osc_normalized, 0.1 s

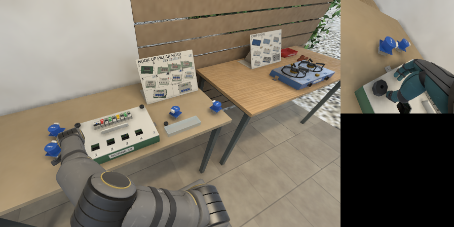R 499 351 83, 0 0 -100, 94 35 0, 36, tips 11 17 104, 18 65 105, 4 66 105. Base. Camera 14 125 663, 65 -30 -70, -43 -90 0

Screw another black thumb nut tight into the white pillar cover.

[-0.035, 0.026, -0.008, 0.000, 0.000, 0.000, 0.02, 0.009, -0.005, 0.000, 0.000, 0.000, 0.000, 0.000, 0.000, 0.000, 0.000, 0.000, 0.000]
